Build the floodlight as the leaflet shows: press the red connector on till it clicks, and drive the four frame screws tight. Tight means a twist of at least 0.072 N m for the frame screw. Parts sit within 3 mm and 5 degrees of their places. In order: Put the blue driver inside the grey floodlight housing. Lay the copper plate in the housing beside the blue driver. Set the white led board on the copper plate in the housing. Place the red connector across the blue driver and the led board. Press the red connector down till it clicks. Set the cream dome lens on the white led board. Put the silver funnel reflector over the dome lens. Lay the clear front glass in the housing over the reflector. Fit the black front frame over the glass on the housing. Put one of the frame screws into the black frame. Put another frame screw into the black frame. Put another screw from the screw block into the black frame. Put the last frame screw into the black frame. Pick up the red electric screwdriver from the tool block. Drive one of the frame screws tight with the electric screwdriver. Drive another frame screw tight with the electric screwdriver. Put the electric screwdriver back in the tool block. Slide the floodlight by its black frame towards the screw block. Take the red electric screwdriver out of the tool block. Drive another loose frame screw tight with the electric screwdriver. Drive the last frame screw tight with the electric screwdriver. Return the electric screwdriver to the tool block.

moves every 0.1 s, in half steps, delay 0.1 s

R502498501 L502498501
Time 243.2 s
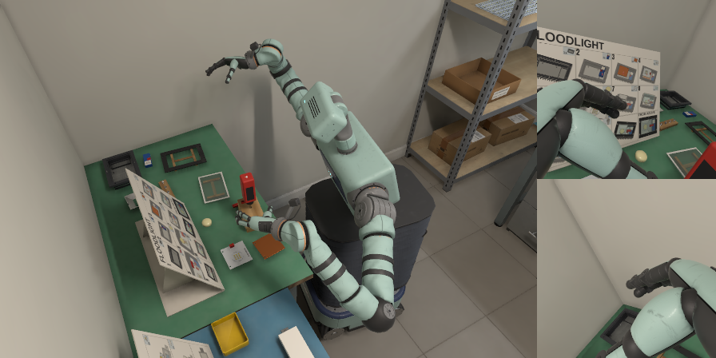C546 R447685556436535432427502569081t513490603i518589604m503590605e503719623 L479731442479542588597502522081t513510603i518411604m503411605e561755371

Rm500499500
Ri498500500m500484499 L502496499
Ri496500500m500463488
Ri496500500m501453468
Ri497500500m502465463
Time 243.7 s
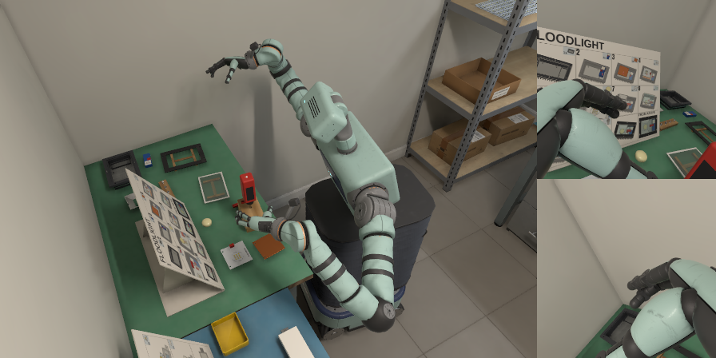C546 R447685556436535432427502569073t513490603i515589604m503561599e503719623 L479731442479542588597502522081t513510603i518411604m503411605e561755371

Rm501485474
hold
Rm500499495
Rm500500496
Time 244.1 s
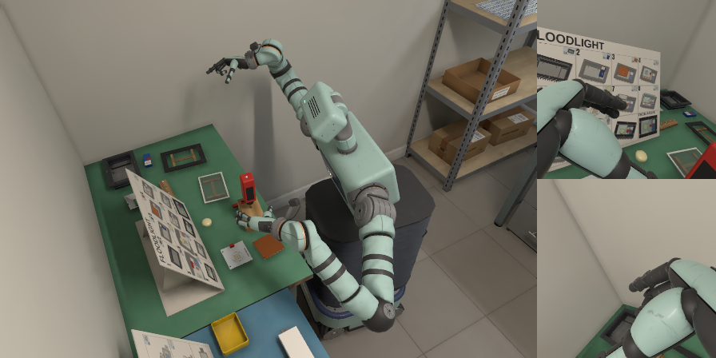C546 R447685556436535432427502569061t513490603i513589604m505537566e503719623 L479731442479542588597502522081t513510603i518411604m503411605e561755371

B501499503
B502496513
B504492525
B506487536
